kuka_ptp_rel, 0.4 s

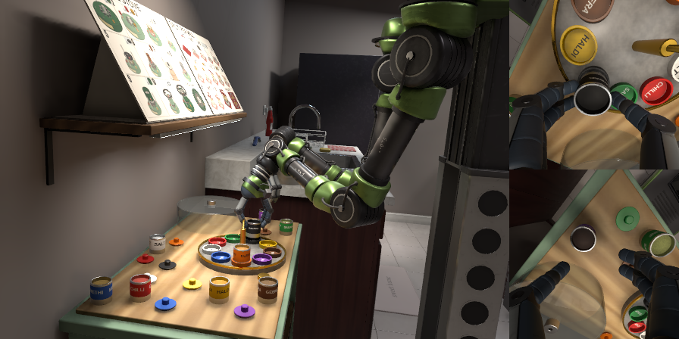R joints 10 -2 123 -19 -86 -154, 469 -328 121, 0 0 -100, -76 65 0, 64, tips 0 -41 145, 12 40 146, -12 40 147. L joints -47 18 93 -40 -100 -111, 473 -93 89, 0 0 -100, 83 55 0, 38, tips 0 28 145, 12 -28 147, -12 -28 147. Torso joints 651. Base. Camera 294 1088 477, 15 -97 -18, -99 -16 5

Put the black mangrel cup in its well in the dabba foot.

R: GRIP(64.3)
L: PTP_REL {A1 -0.04, A2 -0.53, A3 -1.78, A4 0.21, A5 1.75, A6 1.53}
L: GRIP(23.5)
